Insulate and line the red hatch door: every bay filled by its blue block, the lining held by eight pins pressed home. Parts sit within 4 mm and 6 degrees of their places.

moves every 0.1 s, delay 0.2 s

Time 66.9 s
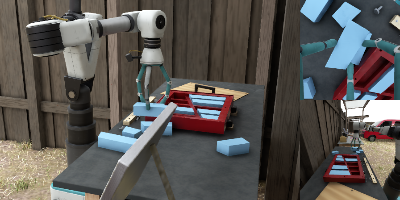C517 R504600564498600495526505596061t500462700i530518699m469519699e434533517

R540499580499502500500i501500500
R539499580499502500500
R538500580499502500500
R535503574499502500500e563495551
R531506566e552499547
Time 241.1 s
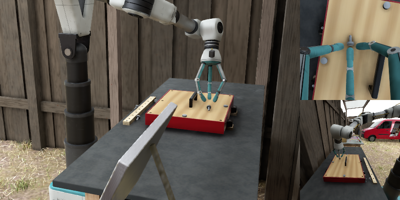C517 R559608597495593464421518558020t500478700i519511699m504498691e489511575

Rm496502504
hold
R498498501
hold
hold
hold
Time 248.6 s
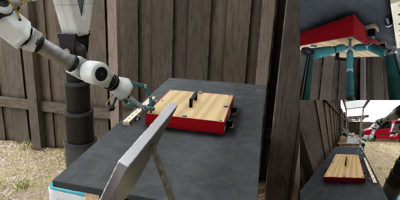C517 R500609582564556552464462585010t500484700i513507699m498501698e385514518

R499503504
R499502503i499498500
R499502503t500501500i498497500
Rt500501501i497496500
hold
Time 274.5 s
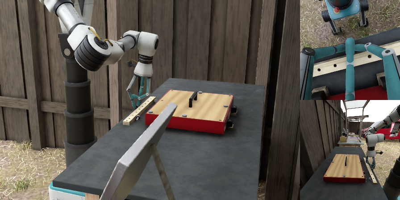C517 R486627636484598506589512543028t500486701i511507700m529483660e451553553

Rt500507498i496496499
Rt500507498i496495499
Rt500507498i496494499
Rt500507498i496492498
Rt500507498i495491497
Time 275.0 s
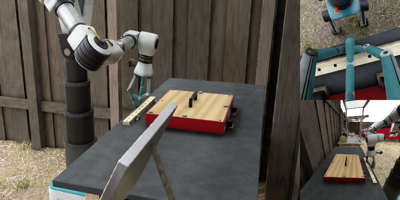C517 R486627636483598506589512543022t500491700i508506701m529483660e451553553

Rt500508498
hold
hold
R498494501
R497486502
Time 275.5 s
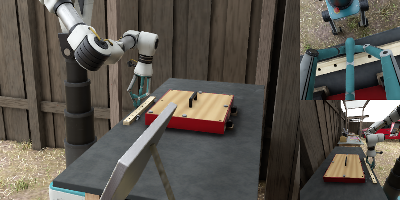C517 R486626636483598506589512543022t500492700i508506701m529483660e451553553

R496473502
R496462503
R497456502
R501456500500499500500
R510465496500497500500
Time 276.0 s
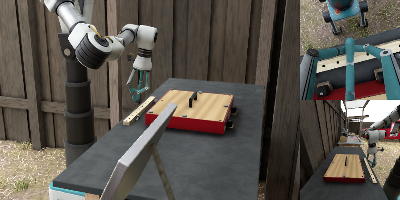C517 R485616636484598506589512543022t500493700i509506701m529483660e453550552

R520476491500494501500
R535488485500491501500
R550496479500487500500
R564501472500484500500e522476502
R573503468500481500500
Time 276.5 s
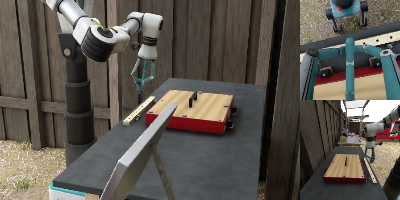C517 R494607632483598505585512551022t500493700i509506701m529483660e458543551

R575504466500482500500
R571503468500483499500
R557502474499488499500
R542501482
R524503490
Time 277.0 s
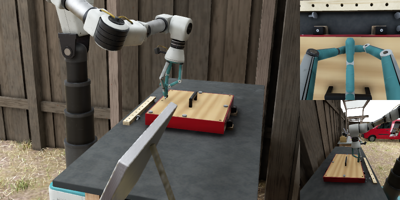C517 R524609618481598501570513570022t500493700i509506701m529483660e469535556

R511505496500499499500
R503507499
R500506500
hold
hold
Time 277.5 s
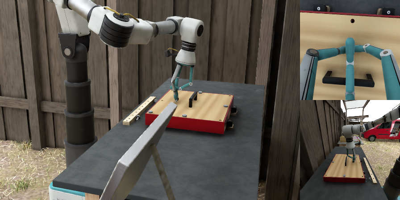C517 R529611616482598501569512571022t500493700i509506701m529483660e471534558

R499500501
hold
hold
Rt500497499i503502499
hold
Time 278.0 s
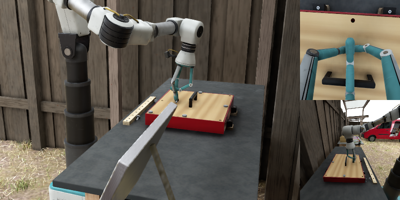C517 R529612616482598501569512571022t500493700i509506701m529483660e470535558

Ri503502499
Rt500497499i505503501
Rt500496500i505502501
Rt500495500i504501500
Rt500494501
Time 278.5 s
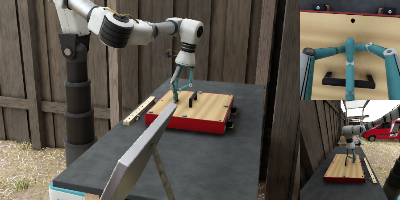C517 R529612616482598501569512571030t500487699i515510701m529483660e470535558

Rt500494501
hold
hold
hold
R500493502499492500500
R500488503499482499500
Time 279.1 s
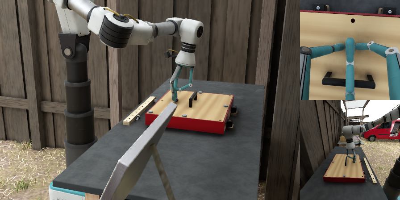C517 R529612616482598501569512571036t500480700i517510700m529483660e470535558

R501485505498467499500
R500486507497454500500
R500488509496446502500e518480511
R499490510495442504500e519479513
R499491511495441506500e520479516
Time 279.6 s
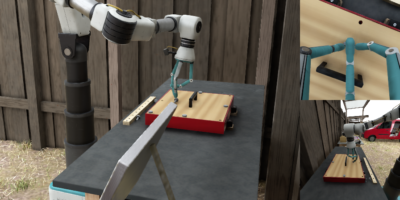C517 R529607617485598490531514594036t500480700i517510700m529483660e475530560

R498493513495441508500
R498495514494441511500
R498498514493443512500
R498502512494454511500
R497506510496467508500
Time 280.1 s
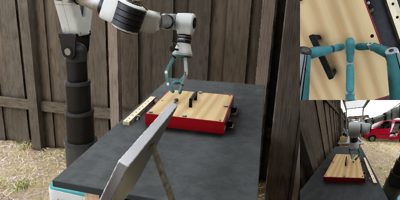C517 R529605620489595472452520585036t500480700i517510700m529483660e483523568

R497506506498482505500
hold
hold
hold
hold
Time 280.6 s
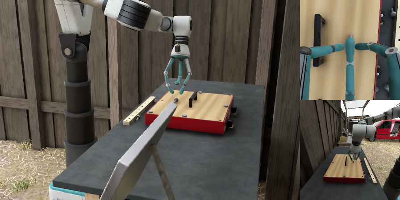C517 R529607622491594466428518567036t500480700i517510700m529483660e485522572

Rt500498500i502501500m493504510
Rm487507513
Rm488507512
Rm491505510
Rm494503508
Rm495503507
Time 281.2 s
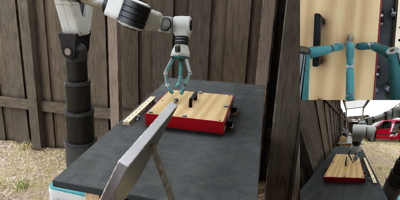C517 R529607622491594466428518567029t500478700i519511700m517490674e485522572

Rm495503507
Rm495503506
R500499501m495503506
Rm495503506
Rm496503506
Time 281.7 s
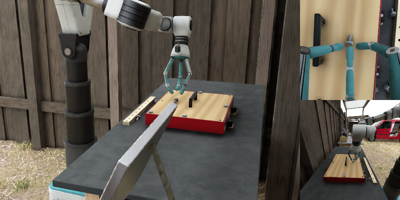C517 R529607622491594466428518567022t500478700i519511700m508495686e485522572

Rm495503505
Rm495503505
Rm495503505
R500502500499503500500m497501503
R501508498499510500500m499500501
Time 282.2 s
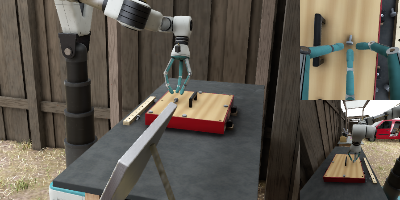C517 R529607622491594466428518567017t500478700i519511700m499501696e485522572

R501513496499513500500
R500514496500511500500
R499513496
R498512496
R498509497
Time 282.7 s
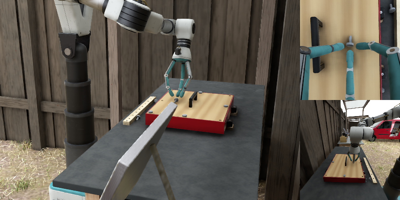C517 R529611620487593467437518575018t500478700i519511700m497501698e484525573

hold
hold
hold
hold
Rt500507500i495497500
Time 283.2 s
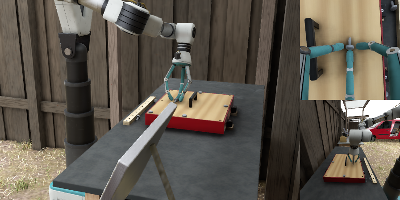C517 R528614619487593467437518576018t500478700i519511700m497501698e484526572

hold
hold
hold
Rt500501499i497498499
Ri496498498
Rt500502498i495497497
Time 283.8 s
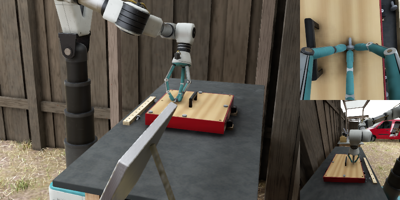C517 R528614619487593467437518576011t500484700i515509700m497501698e484526572

hold
Rt500503499i497496499
Rt500503500i498495500m500501500
hold
hold
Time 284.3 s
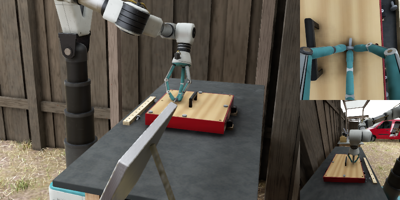C517 R528614619487593467437518576010t500484699i513508699m497501698e484526572

hold
R499493502501500499500
R498486502505499499500
R494481500518498496500
R489480497531496493500
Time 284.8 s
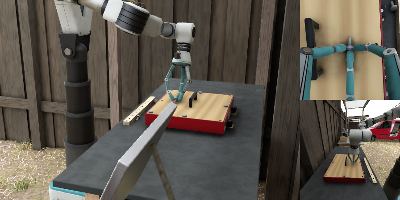C517 R528612620487594468437517576010t500484699i513508700m497502698e483525571

R483481494544495490500e433504413
R478484492551493487500e412510410
R475488491556493485500
R473492491558493482500
R473497491556494481500
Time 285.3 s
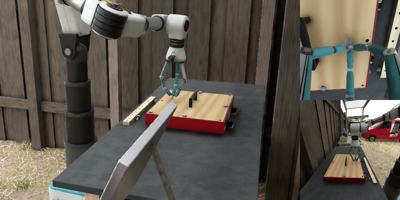C517 R523607621499597523431483571010t500484699i513508700m497502698e458527540

R474501492553496481500
R480504493541498484500
R485507495526500489500
R491506498513501494500
hold
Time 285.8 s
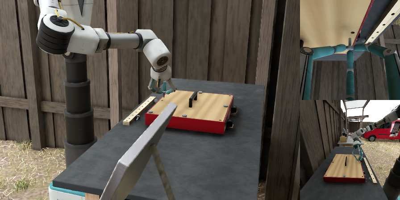C517 R514605621515560579421460545010t500484699i513508700m497502698e424535527

R497502502502500499500
hold
hold
R499499501
R499500501
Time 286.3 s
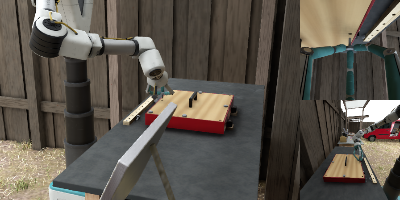C517 R513606621516557581420459544010t500484699i513508700m497502698e422536527

R499502501
R500505501500499500500
R500506501
R500506501
R499505501
R499504501
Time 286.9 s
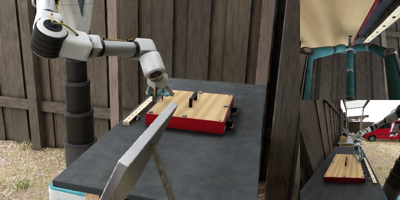C517 R513608621515557581420459544010t500484699i513508700m497502698e422537528

hold
hold
hold
R499500502t500501500i500501500
R499501502
R499503502t500502500i500500499
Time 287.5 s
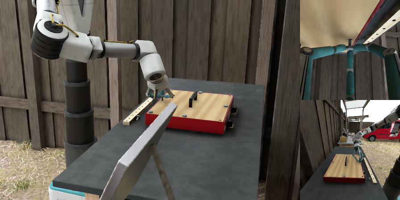C517 R513609621515557581420459544010t500484699i513508700m497502698e422538528

R500503501i500498499
Rt500502500i499497499
Ri498496499
hold
hold
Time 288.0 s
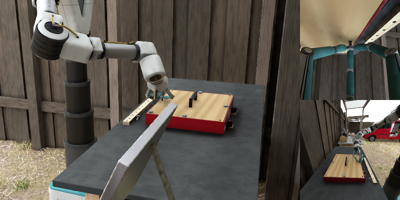C517 R513611621515557581420459544011t500485700i514509699m497502698e422539528

R499504501
R499509501
hold
Rt500499500i500499501m501499500
R498504501t500499499i502497501m503498499
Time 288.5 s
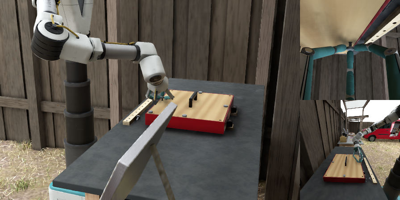C517 R513612621515557581420459544011t500485700i513509699m496503698e423539529

Rt500499499i504495502m506496498
Ri502497501m510494496
Ri502498500m514492494
Ri501499500m507496497
R499502501i500501500m499501500
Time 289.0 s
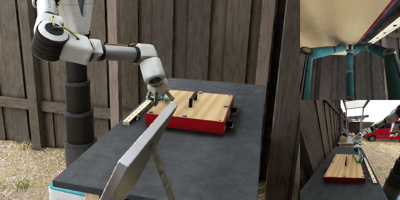C517 R513612621515556581420459543013t500484699i513507700m493503699e422540529

Rt500499500i501501500
Rt500498500i502501500m499501500
Rt500496500i504501500m499501500
Rt500495501i505502501m499501500
Rt500491501i507503500m493505499
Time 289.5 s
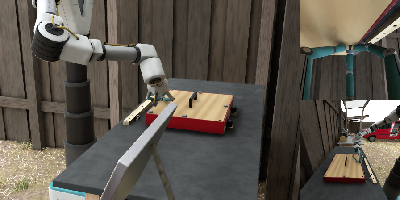C517 R513613621515557581420459544016t500484698i513508699m489505700e422540529

Rt500490501i507503500m491506499
Rt500489502i507502500m494504500
Rt500489503
R500498501498500501500t500489503i505501501e502494497
R500492501496500501500t500488503
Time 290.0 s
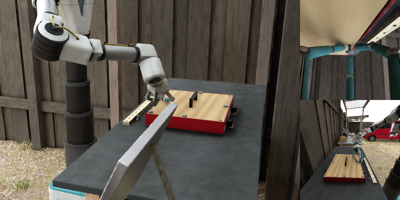C517 R513613621515556581420459543028t500481698i517511699m481511699e422540529

R500488503486500503500t500488503i500500501
R500485506472500506500t500491502i497499500
R500483510459500508500
R502482513450500509500t500504499
R504482514446501509500t500509499
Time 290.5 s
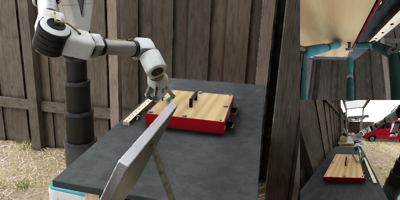C517 R512611621512571570421464550038t500468701i520511700m481511699e429533527

R506483513446501508500t500509499
R505485510453502507500
R504488506468501504500t500502499
hold
hold
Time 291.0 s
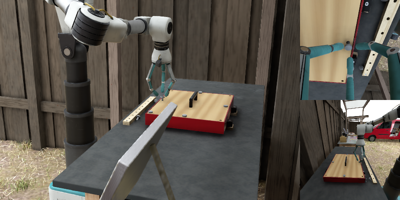C517 R513606622500600505424497565030t500478700i519511700m481511699e461528543

hold
R499499501
R499500502
R500504506494500502500
R501510509488500504500
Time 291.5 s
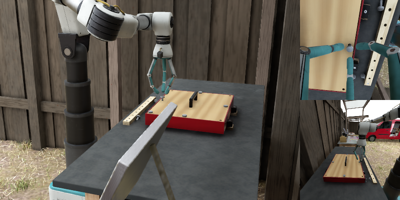C517 R513606621500600500424500565030t500479699i519511700m481511699e463527545

R502514510486500504500
R502516507489500503500
R500512503
hold
R499503500
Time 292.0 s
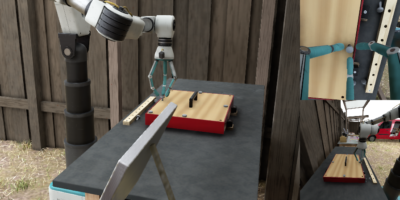C517 R513610623496599487424505564030t500479699i519511700m481511699e471529554

hold
hold
hold
Rt500511501i489494501m510494501
hold
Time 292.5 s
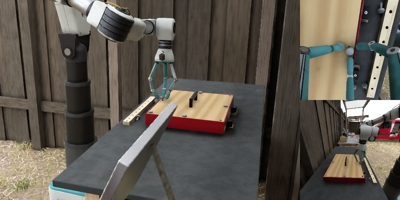C517 R513612622496599486424506564030t500479699i519511700m481511699e471529554

Rt500509500i490494500m511494500
Rt500507499i490494498m510494498
Rt500511497i485491495m515491495
Rt500515495i481489492m518489493
Rt500518494i481489492m519489492
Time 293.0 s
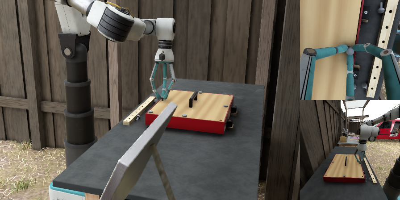C517 R513612622496599486424506564013t500488701i511506702m489507702e471529554

Rt500520492
Rt500521491
hold
hold
hold
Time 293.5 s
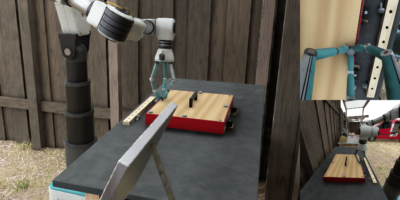C517 R513612622496599486424506564012t500491699i511508702m489509702e471529554

R500498499505500501500
R500498496511500502500
R501498494515500503500
R501499493517500503500
R502499493517500504500
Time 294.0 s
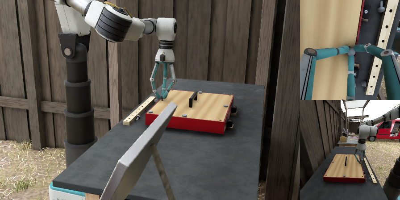C517 R513612622494600494424499564012t500492699i511508702m489509702e467529550

R502500493516500503500
R501499495512500502500
hold
hold
R500499501
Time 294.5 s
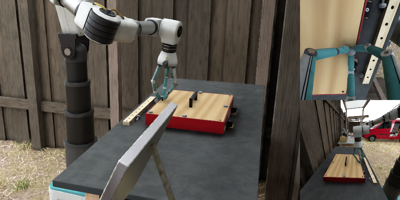C517 R513612620490599514424483563012t500492699i511508702m489509702e460530543

hold
hold
R500500500503500502500
R501500499505500504500
R501502499505500504500
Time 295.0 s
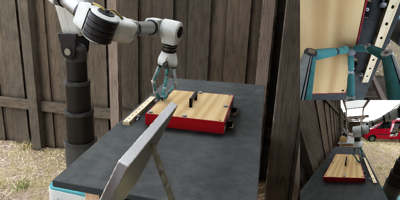C517 R514612620489598516424481562012t500492699i511508702m489509702e459530543

R501503500
R500506501
R499508501
hold
hold
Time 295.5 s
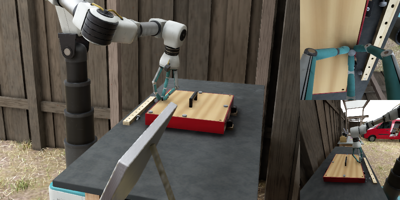C517 R514613620486597520425477561012t500493698i511509702m489510702e459530543

R499503501
R499501501t500497503i491489496
R499500501t500496504i487484493
Rt500497504i485482492
R500502500i484484492m515489493
